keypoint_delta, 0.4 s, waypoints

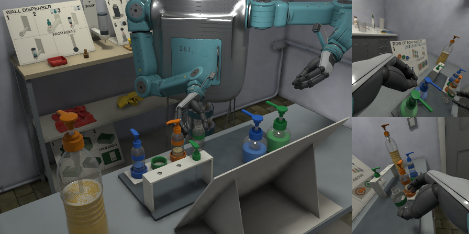R 51 619 1053, 33 53 -78, -92 0 -39, 58, tips 15 11 125, 24 83 125, 6 84 126. L 361 459 1045, -82 58 -5, -6 0 100, 0, tips 16 -42 124, 23 -52 125, 6 -50 125. Base. Camera 707, -1 48 88, 100 2 0

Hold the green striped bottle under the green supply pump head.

R509514479490501497510501505t500505500i500494500m500494500 L500500500t500497500i500501500m500502499 B500500500
